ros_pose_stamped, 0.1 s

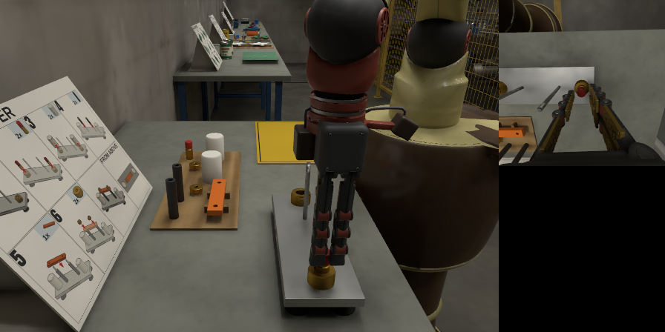R 493 333 109, 0 -1 -100, 31 95 -1, 32. Camera 731 699 410, -30 -86 -41, -94 33 0
pose: {position: {x: 0.4931, y: 0.3330, z: 0.1087}, orientation: {x: -0.156, y: -0.988, z: 0.003, w: 0.001}}
gripper: {position: 0.0322}

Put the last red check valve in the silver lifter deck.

pose: {position: {x: 0.4925, y: 0.3314, z: 0.1530}, orientation: {x: -0.160, y: -0.987, z: 0.004, w: 0.001}}
